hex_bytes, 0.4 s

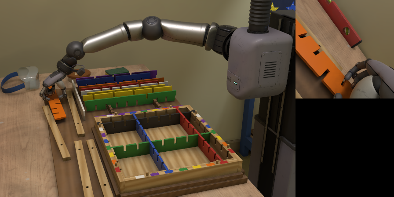R -346 595 1343, 0 100 0, -93 0 -37, 19, tips 14 17 91, 14 60 92, 5 37 56, -8 35 50. Base. Camera 636, 0 40 92, 100 0 0

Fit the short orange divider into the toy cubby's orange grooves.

7FF80867F800800800F2D800800800800800800800800800800800800800800800
